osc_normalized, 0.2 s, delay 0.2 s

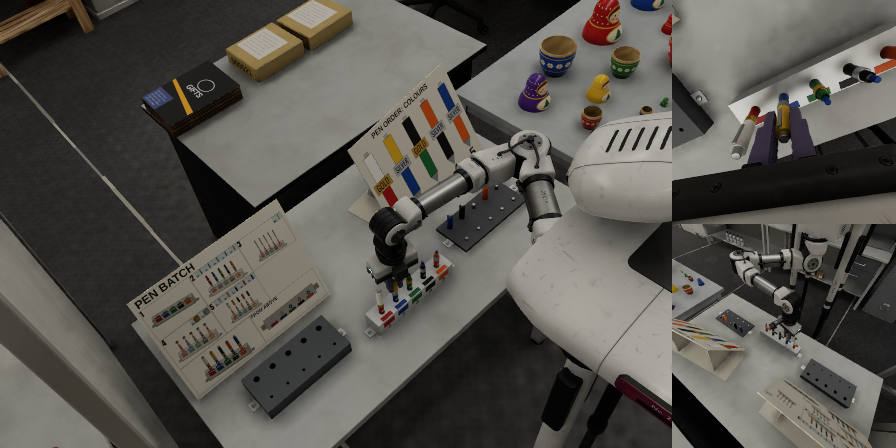R 592 103 117, 0 0 -100, -23 -97 0, 14. Base. Camera -41 640 1362, 54 -35 -77, -66 -74 -13

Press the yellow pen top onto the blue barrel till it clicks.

[0.000, 0.001, -0.014, 0.000, 0.000, 0.000, 0.99, 0.000, 0.000, 0.000]
